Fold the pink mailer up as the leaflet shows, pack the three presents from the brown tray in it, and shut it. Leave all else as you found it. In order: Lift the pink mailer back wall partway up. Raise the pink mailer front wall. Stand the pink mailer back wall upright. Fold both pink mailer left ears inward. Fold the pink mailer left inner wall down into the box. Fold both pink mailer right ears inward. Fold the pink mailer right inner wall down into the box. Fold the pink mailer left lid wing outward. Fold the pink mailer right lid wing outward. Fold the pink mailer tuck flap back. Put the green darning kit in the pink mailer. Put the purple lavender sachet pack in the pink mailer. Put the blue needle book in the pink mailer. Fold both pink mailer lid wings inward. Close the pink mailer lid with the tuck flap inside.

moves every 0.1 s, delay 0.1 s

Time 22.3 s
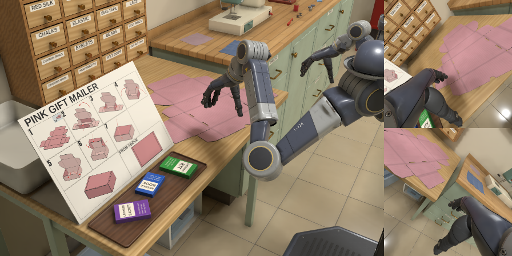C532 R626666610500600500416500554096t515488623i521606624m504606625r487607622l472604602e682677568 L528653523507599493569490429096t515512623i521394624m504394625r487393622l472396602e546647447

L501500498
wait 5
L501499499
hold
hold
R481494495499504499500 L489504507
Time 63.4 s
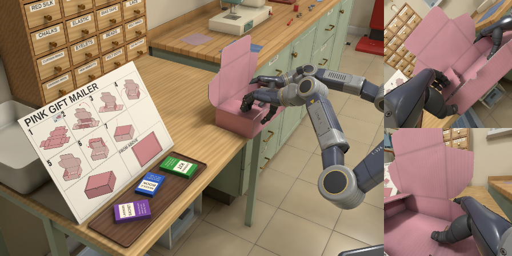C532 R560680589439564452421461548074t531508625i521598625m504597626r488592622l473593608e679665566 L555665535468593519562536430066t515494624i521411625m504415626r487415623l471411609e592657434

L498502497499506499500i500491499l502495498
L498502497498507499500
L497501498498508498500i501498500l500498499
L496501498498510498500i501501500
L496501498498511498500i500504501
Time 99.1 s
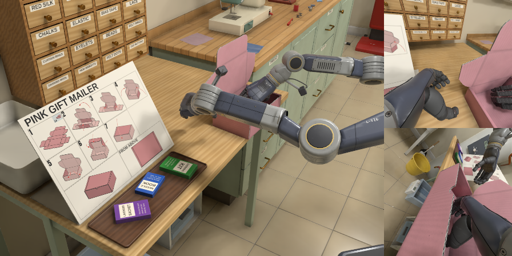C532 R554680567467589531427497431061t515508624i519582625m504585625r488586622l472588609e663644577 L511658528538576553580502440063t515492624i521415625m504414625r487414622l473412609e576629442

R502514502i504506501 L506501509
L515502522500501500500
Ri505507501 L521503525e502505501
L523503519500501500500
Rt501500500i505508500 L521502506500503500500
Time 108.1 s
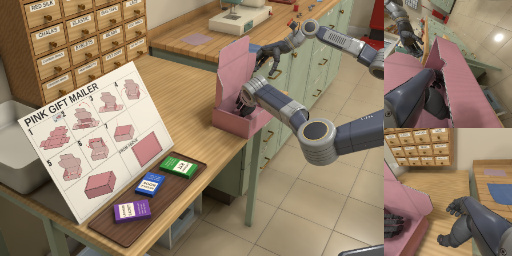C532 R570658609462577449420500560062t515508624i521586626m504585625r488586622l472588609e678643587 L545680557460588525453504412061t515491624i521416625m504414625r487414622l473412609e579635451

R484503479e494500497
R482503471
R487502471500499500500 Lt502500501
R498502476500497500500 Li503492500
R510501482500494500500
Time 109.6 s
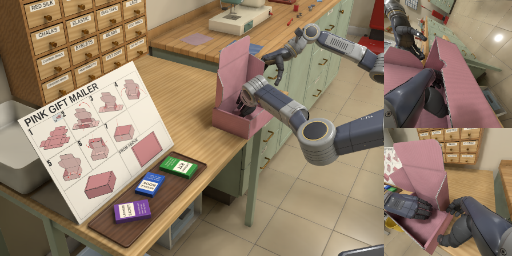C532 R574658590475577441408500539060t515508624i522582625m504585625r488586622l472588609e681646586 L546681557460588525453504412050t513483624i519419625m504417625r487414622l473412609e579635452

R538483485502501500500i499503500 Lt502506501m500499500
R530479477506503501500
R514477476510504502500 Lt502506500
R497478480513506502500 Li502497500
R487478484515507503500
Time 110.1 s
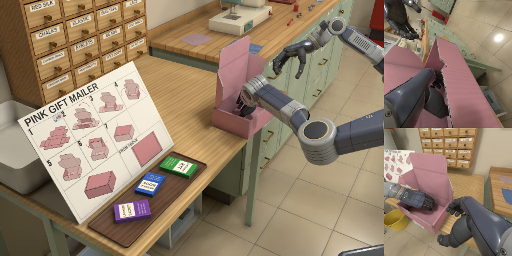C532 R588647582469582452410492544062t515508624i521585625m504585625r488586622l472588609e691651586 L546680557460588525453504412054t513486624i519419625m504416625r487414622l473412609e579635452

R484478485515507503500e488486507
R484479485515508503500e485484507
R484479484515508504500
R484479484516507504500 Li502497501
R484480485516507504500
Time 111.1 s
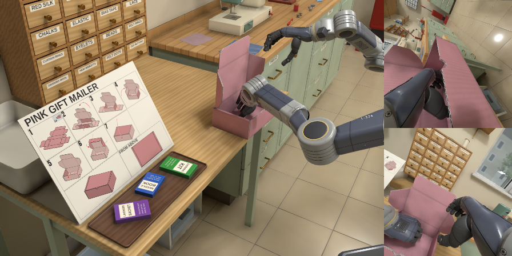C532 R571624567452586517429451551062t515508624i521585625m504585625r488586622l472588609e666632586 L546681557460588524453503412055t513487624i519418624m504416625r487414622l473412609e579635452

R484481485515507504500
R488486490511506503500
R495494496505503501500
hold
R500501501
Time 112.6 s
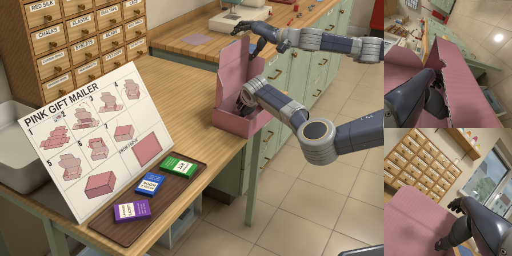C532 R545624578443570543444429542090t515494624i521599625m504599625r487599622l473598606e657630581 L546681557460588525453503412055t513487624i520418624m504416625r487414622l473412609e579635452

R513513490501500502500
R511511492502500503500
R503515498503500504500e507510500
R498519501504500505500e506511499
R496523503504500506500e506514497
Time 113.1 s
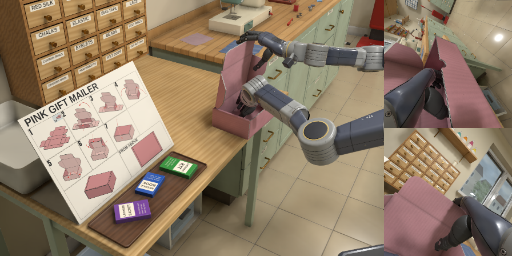C532 R550629575438563547449423538092t515494624i521603624m504599625r487599622l472601604e661636581 L545681557460588525453503412056t513487624i519417624m504416625r487414622l473412609e579635452

R494528504505500507500i500494502
R491534506506500508500i500491504
R489539507507500509500i499487505l501495503
R489534508508500511500i499486504l501494503
R493519505507500509500i500490502 Li502498501
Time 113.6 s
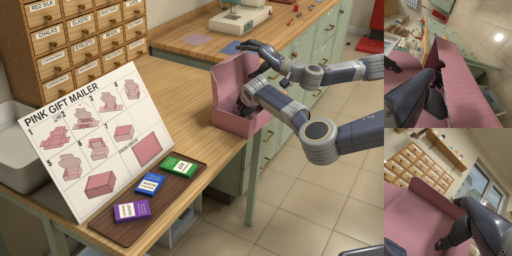C532 R547639577428544554465410526090t515494624i521600626m504599625r487599622l472599605e664645577 L546681557460588524453503412057t513489624i519418624m504416625r487414622l473412609e579635452

R497509502503500504500l500501500
R501498500497500497500l500501500
R504485497493500491500l500501499
R506476496491501487500i500494501l500501500e498486509
R508474495490500486500i500498500e495482509
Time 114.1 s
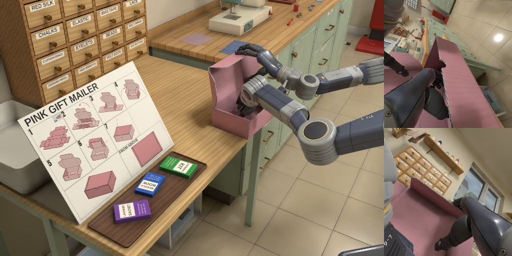C532 R548637576429546553463411528088t515494624i521594627m504599625r487599622l472598605e663643579 L546681557460588525453503412057t513489624i519418624m504416625r487414622l473412609e579635452

R509472494490500487500i500502499e493480507
R510470494490500487500i500506499e490478505
R513472490491500488500i500506499e489478504
R519477485492500488500e490481502
R525486480493500490500e495490501
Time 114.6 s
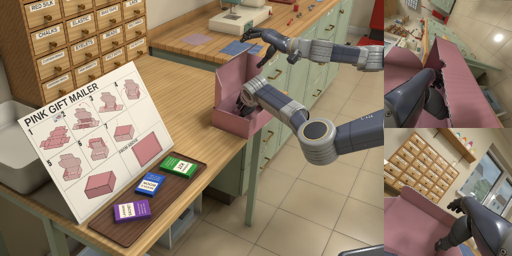C532 R555623571443570543444429542090t515494624i521598626m504599625r487599622l472600605e659632581 L546681557460588525453503412057t513489624i519418625m504416625r487414622l473412609e579635452

R531496475494500493500e498496500
R535502474495500494500
R536504474496500494500
R526504481497501496500
R511502492
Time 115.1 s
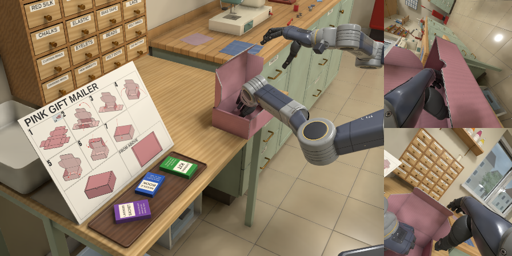C532 R573621557453581535435441548090t515494624i521599626m504599625r488599622l472600605e658632581 L546681557460588525453503412057t513489624i519418625m504416625r487414622l473412609e579635452

hold
hold
R500501501t500501500l500502499 L499512498497498500500t502502501
R507503503499498498500t500509500i500492500m500491500r500491500l500496502 L500510498497491499500e498495499
R515504505499497497500t500512500i500489500m500488500r500489500l500493503 L502506499497484499500t502504500i502496501m500498500r500499500l500499500
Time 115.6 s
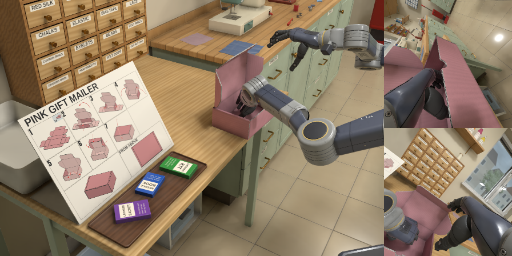C532 R576622556454582534434443548086t515496625i521597626m504598625r488598622l472600605e659633581 L546681557460589522458504409058t512489624i520417625m504416625r487414622l473412609e579634451

R519504506499496497500r500490500l500492504 L503503500497482499500t503504500i501496501m500497500r500498500l500498500
R520505506498496497500t500509500i500497500m500498500l501493503e517505510 L504500501497481499500i501496501
R520504505498496497500t500501500i500499500m500499500e517504510 L503497502498481499500t501502500i501495500
R520504505499497496500t501510500i500496500m500497500 L501495504499482499500i501495500
R520504504499497496500t501520498i500489499m500492499 L491494510499489499500
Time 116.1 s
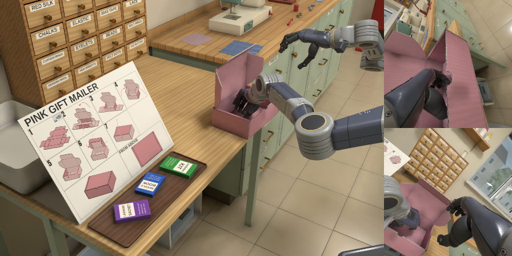C532 R586625559457586529427448545064t515508625i521588626m504588625r488588622l473590609e668636586 L546679557458591506490502400066t515493624i521412625m504413625r487412622l473410609e577630452

R520504504498496497500t500501500i500501500m500499500 L481496516500496500500i500499500
R520504505498496497500t500491500i500503500m500502500 L476498518i500501500
R519504505499496496500 L478495516
R519504504499497496500 L493478505e499486510
R520504504498497497500 L508460492i500501500e491480489
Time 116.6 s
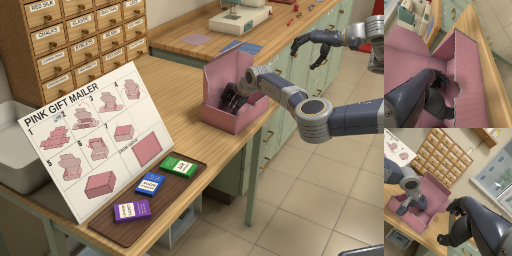C532 R597627562461589523421455541065t515507625i521587626m504587625r488588622l473590609e678640589 L537675565459591504494502400066t515494624i521412625m504413625r487412622l473410609e579625463

R520503503498496497500 L514454482501498499500e489482478
R520504503499496497500 L516459476502497496500e490487473
R519504504499497496500 L513472469504494492500e492496466
R518504505498497496500 L510484462506491488500e494503461
R518504504499496497500 L509490459507490486500
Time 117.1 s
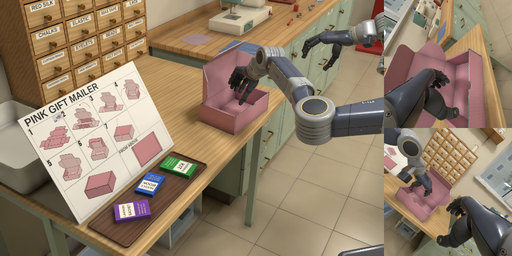C532 R608630565465592518415461537066t515506625i521587626m504587625r488588622l473590609e689643590 L544656551468594507503508400066t515494624i521413625m504413625r487412622l473410609e574620446

R519504504499496497500 L509492459507490486500
R520504504498496496500 L509492459507490487500
R520505505498497496500e520504500 L510492458507490487500
R520504505499497497500 L513492455506490488500
R520504504499496497500 L516491453505490490500e514509455
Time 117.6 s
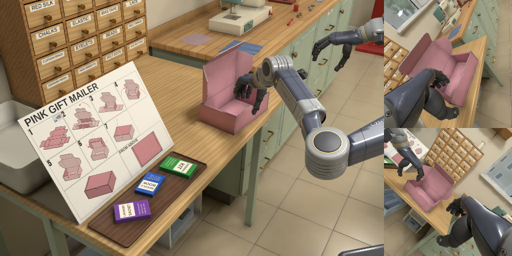C532 R618633567470594513411467531066t515506625i521587626m504587625r488588622l473590609e700647590 L550652528488598516525518405066t515494624i521413625m504413625r487412622l473410609e577627422

R519504504499496496500 L519490453503491494500e516506456
R519504505499497496500 L522491453501492497500e518504459
R519505505498497496500 L524491454500492498500
R520504505498496497500 L524491454500492499500
R520504505499496497500 L524491454500493499500
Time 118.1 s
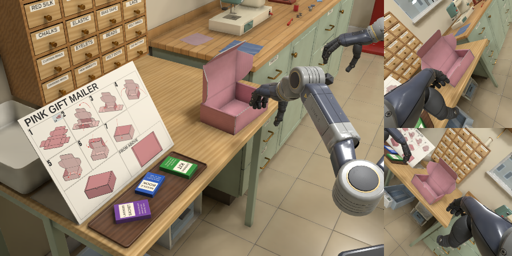C532 R629635570475597508407474525066t515506625i521587626m504587625r488588622l473590609e710651587 L562647503491598518541520411066t515494624i521413625m504413625r487412622l473410609e588630398

R519504505499497497500 L524490454500493499500e530502464
R519504504498497496500 L524490455500493499500e533500465
R520505504498496496500 L524491455499493499500
R519505505499496497500 L524491454499493499500
R518504505499497497500 L523491458500493499500
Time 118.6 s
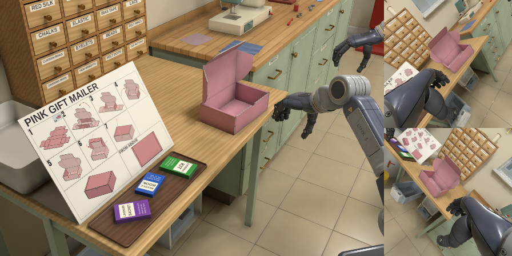C532 R640638573481598505404480519066t515506625i521587626m504587625r488588622l473590609e719654582 L575642478489598517553520418066t515494624i521413625m504413625r487412622l473410609e609633380

R512502503499498498500 L515495474
hold
L500500499
hold
hold
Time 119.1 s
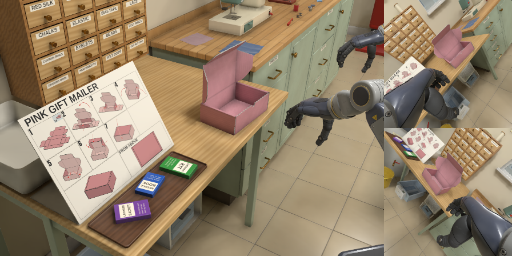C532 R642639574483598503403482518066t515506625i521587626m504587625r488588622l473590609e721655581 L578641472489598516556519419066t515494624i521413625m504413625r487412622l473410609e616634376

hold
R502499499 L502499499
R503498499 L503498499
hold
L502499499
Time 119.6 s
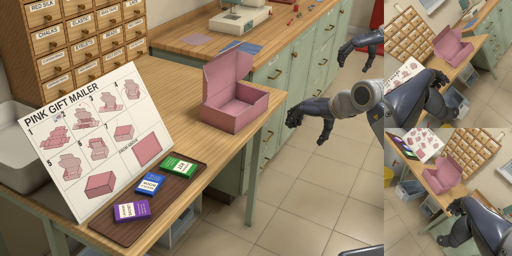C532 R643638573483598503403482518066t515506625i521587626m504587625r488588622l473590609e721654581 L579640471489598516556520419066t515494624i521413625m504413625r487412622l473410609e616634376

R501500499
hold
hold
B505504500
B516512500
R498500499500500499500 B528521499
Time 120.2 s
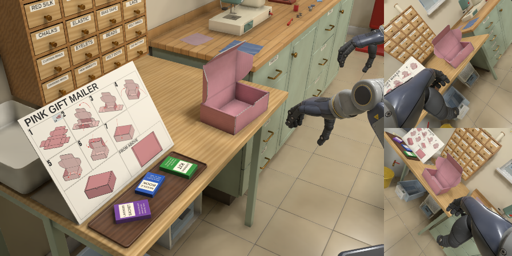C532 R642638573482598503403482518066t515506625i521587626m504587625r488588622l473590609e717655581 L578639471489598516556520419066t515494624i521413625m504413625r487412622l473410609e612634376

B537528499
B543533500
L498501499500500500500 B545535500
B543533499
B538529499
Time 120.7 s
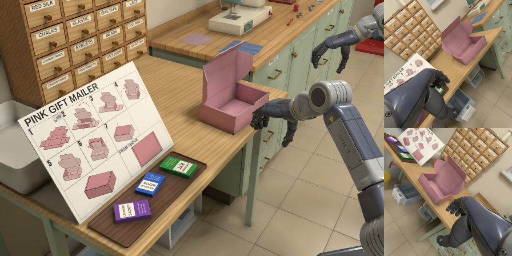C532 R613638571484599503403483518066t515506625i521587626m504587625r488588622l473590609e689654579 L549640469489598516556519419066t515494624i521413625m504413625r487412622l473410609e583634374

B531523499
B521515500
B509507500
hold
hold
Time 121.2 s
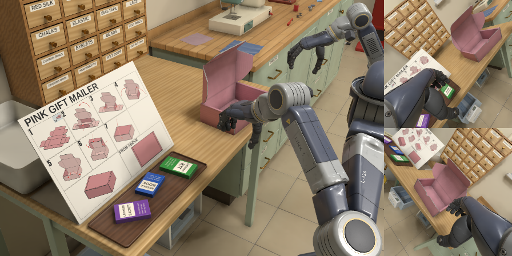C532 R598638569484599503403483518066t515506625i521587626m504587625r488588622l473590609e677654578 L534640468489598516556519419066t515494624i521413625m504413625r487412622l473410609e571634372

hold
hold
hold
hold
hold
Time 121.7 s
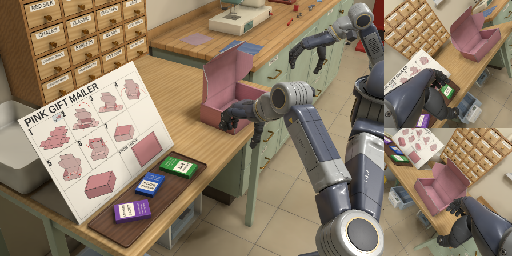C532 R599638570483599503403483518066t515506625i521587626m504587625r488588622l473590609e677654578 L534640468489598516556519419066t515494624i521413625m504413625r487412622l473410609e571634373

hold
hold
L490506504499507500500t500503500i500497500m500497500r500497500l499497499
L479513508497515500500
L476516510497517500500t500503500r500497500
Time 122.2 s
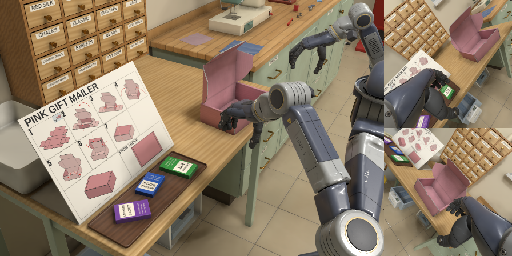C532 R599638570483599503403483518066t515506625i521587626m504587625r488588622l473590609e677654578 L531642469490598516549518415068t515495624i521411625m504411625r487411622l473409609e568635375

L476515510497517500500l500499500
L477514510497517500500
L477514510497517500500
L477515509497517500500e477495517
L477515509497517501500e477493517
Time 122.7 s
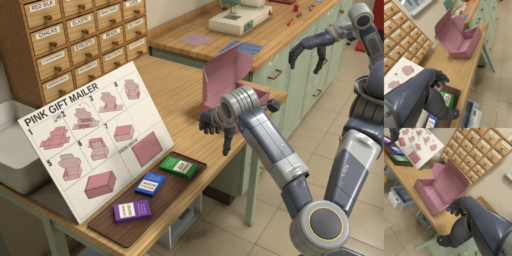C532 R599638570483599503403483518066t515506625i521587626m504587625r488588622l473590609e677654578 L518651475496599512519512403072t515497624i521410625m504410625r487409622l472407608e556635383

L476514510497516501500
L476514510496516500500
L477514510496517500500
L477515510497517500500
L477515510497517501500
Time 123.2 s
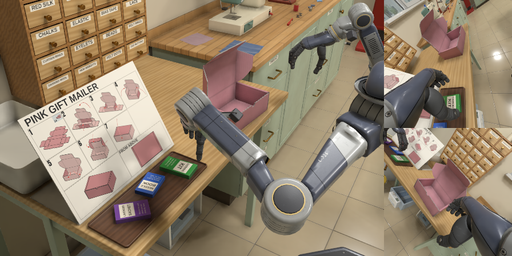C532 R599638570483599503403483518066t515506625i521587626m504587625r488588622l473590609e677654578 L504659480499600506486506401072t515497624i521410625m504410625r487409622l472407608e543631397

L477514510497517501500
L477514509497517500500
L478514509497515500500e482486536
L487508506498509501500
hold
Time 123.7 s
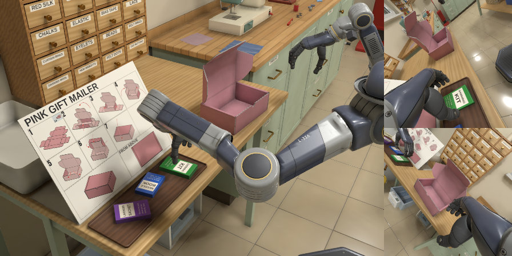C532 R599638570483599503403483518066t515506625i521587626m504587625r488588622l473590609e677654577 L492667485501600500457501410072t515497624i521410625m504410625r487409622l472407608e534626414

L501499498
hold
hold
hold
L500500500
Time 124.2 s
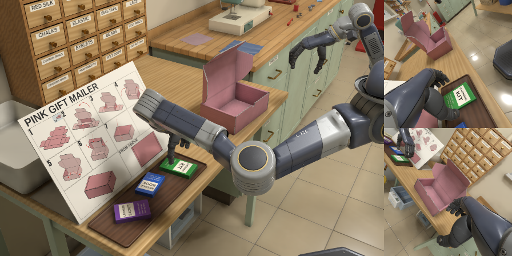C532 R599638570483599503403483518066t515506625i521587626m504587625r488588622l473590609e677654577 L491667485500600500456500410072t515497624i521410625m504410625r487409622l472407608e534626414

L500500501
hold
hold
hold
L500514500
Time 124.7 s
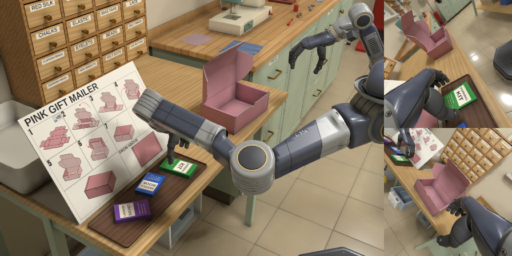C532 R599638570483599503403483518066t515506625i521587626m504587625r488588622l473590609e677654577 L491668486500600500456500410072t515497624i521410625m504410625r487409622l472407608e533626414

L499527500
L500527500500501500500
L501521500
L501512500
hold
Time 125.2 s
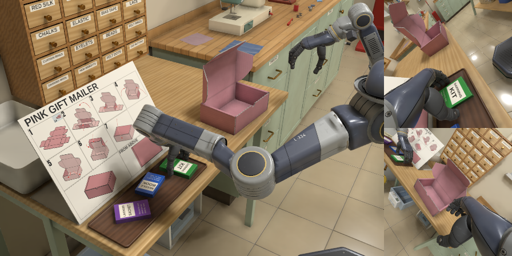C532 R599638570483599503403483518066t515506625i521587626m504587625r488588622l473590609e677654577 L491680486500600500456500410072t515497624i521410625m504410625r487409622l472407608e535632416

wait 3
L501499499t500491500i500508500m500508500r500508500l500511501
Lt500488500i500512500m500512500r500512500l500515501
Lt500488500i500512500m500512500r500512500
Lt500499500i499500500m500499500r500506500l500502500
Lt500493500i500501500m500499500r500501500l500499500
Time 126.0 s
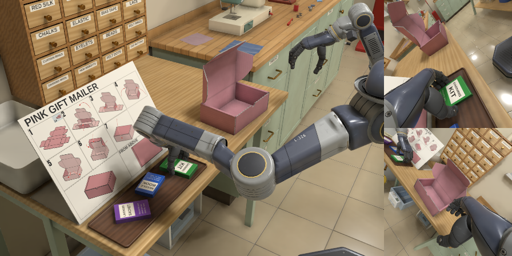C532 R599638570483599503403483518066t515506625i521587626m504587625r488588622l473590609e677654577 L491680486500600500456500410055t515489624i521419626m504420625r487420622l472422609e535632416

Lt501485499i500504500m500501500r500501500
Lt501482498i500508499m500504499r500503499
Lt500485498
Lt500483498i500512499m500507499l500503500
hold
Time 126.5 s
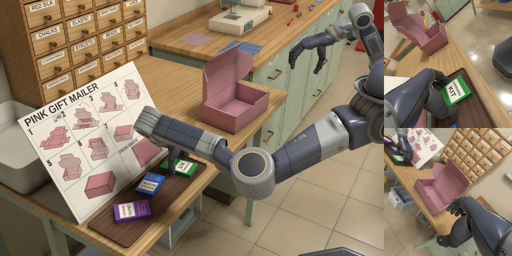C532 R599638570483599503403483518066t515506625i521587626m504587625r488588622l473590609e677654577 L491680486500600500456500410053t516487625i521419625m504419625r487420621l473422609e535632416

hold
L502478501500498500500t500482497m500505499e497489496
L504459503500496500500e495482493
L509462508500490500500e499488490
L515476514500484500500e503498488
L517487517500482500500e505502488
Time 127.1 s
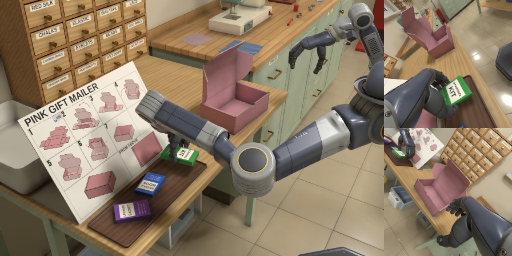C532 R599638570483599503403483518066t515506625i521587626m504587625r488588622l473590609e677654578 L493666489500600500466500406053t516487624i521419626m504419625r487420621l473423609e535627411

L517493517501482500500
L517495517501481500500
L517496516500481500500
L517495517500481500500
L517495517500481500500e500495496
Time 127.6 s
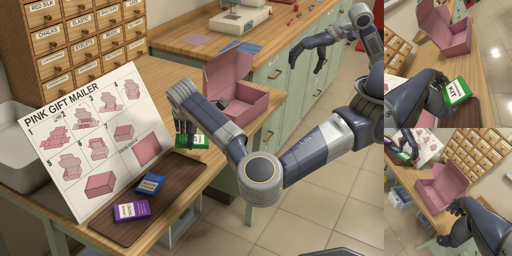C532 R599638570483599503403483518066t515506625i521587626m504587625r488588622l473590609e677654578 L502663498500600500501500400053t516487624i521419626m504419625r487420621l473423609e537628407

L517495516500481500500
L517495516501481500500
L517495517501481500500
L517495517500481499500
L517495517500481500500
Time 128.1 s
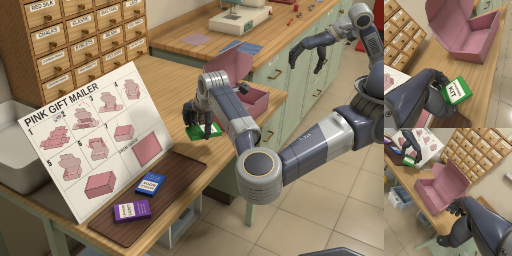C532 R599638570483599503403483518066t515506625i521587626m504587625r488588622l473590609e677654578 L511660508500600500537500407053t516487624i521419626m504419625r487420621l473423609e535625409

L517496517500481500500t499482498i499510499r501503500e491490519
L518495518500481500500
L519495519500482500500
L523496524500482500500
L528496531500483500500
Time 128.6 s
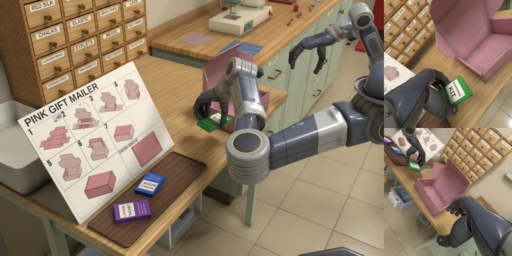C532 R599638570483599503403483518066t515506625i521587626m504587625r488588622l473590609e677654578 L521658519500600500567500426053t515487625i520419625m504419625r488420621l473423609e530621424

L532497537500488500500e496493554
L533498541500494500500e500492554
L533499542e505494554
L531500544e509496551
L521501547501500500500e513496549
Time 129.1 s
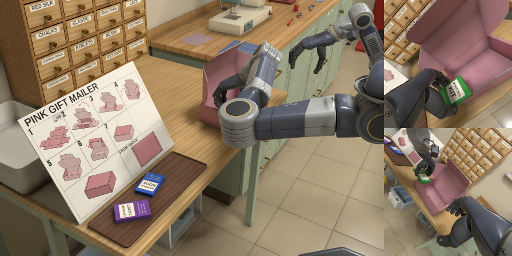C532 R599638570483599503403483518066t515506625i521587626m504587625r488588622l473590609e677654578 L538658541500600499578500437053t515487625i520419625m504419625r488420621l473423609e531617454

L510504550e516496546
L501512548
L497521541
L496533524
L496542508
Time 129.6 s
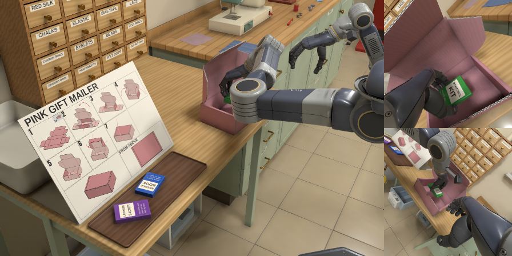C532 R599638570483599503403483518066t515506625i521587626m504587625r488588622l473590609e677654578 L542665566500600499578500437053t515487625i520419625m504419625r488420621l473423609e540620474

L497537499e504517500
L499526498e502510499
L500513498
hold
hold
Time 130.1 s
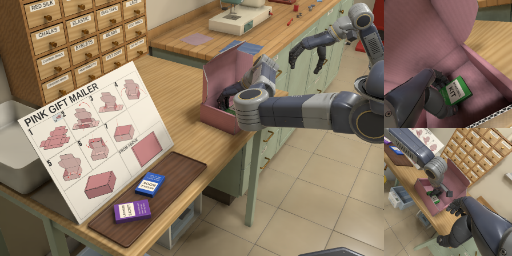C532 R599638570483599503403483518066t515506625i521587626m504587625r488588622l473590609e677654578 L541680567500600500578500437053t515487625i520419625m504419625r488420621l473423609e541625473

hold
hold
hold
L499499498
hold
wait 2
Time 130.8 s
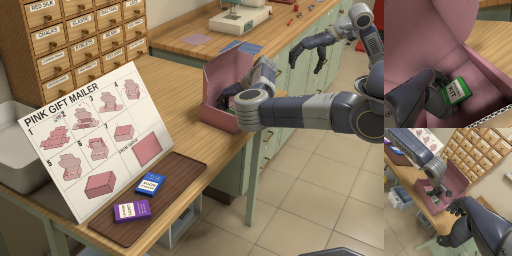C532 R599638570483599503403483518066t515506625i521587626m504587625r488588622l473590609e677654578 L540680567500600500578500437054t515488624i521419626m504419625r488420622l473423609e541625473

Lt500491499i500505500m500502500r500501500
Lt501500500i500501500m500501500r500501500
Lt500502500i500498500m500498500r500498500l500498500
Lt500503500i500497500m500497500r500497500l500497500
Lt499503500i500496500m500496500r500495500l500495500
Lt500506500i500494500m500494500r500493500l500490500
Lt500504500i500496500l500490500
hold
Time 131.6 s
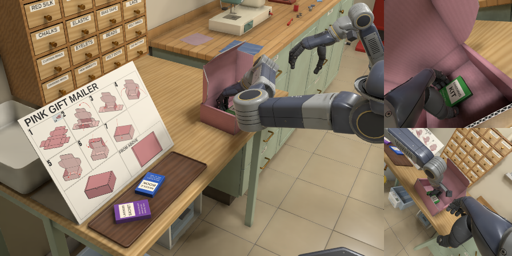C532 R599638570483599503403483518066t515506625i521587626m504587625r488588622l473590609e677654578 L540680567500600500578500437067t515494625i521413626m504413625r488412622l472412609e541625473

hold
Ll500499500
hold
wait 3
L501487498
L502466497
